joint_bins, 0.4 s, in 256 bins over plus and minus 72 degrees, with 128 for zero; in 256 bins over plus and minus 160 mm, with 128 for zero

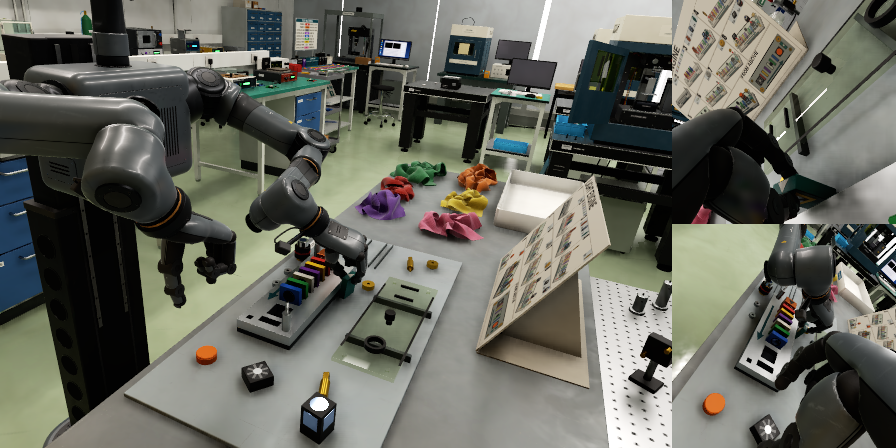R joints 62 96 -56 114 132 -65 -57, 488 -261 190, 0 0 -100, 10 99 0, 32, tips 17 13 123, 26 79 125, 6 44 74, -13 40 67. L joints 56 37 -74 106 21 -106 84, 568 98 57, 0 38 -93, -96 -27 -11, 0, tips 15 -35 122, 24 -58 124, 6 -44 69, -13 -40 61. Torso joints 655. Base. Camera 888 -691 545, -38 83 -40, 89 44 7

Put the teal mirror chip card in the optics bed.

128 128 128 128 128 128 128 85 128 128 128 128 128 128 128 128 128 128 128 128 129 128 129 129 129 127 127 0 129 128 128 128 128 128 128 128 125 128 127 126 128 128 128 128
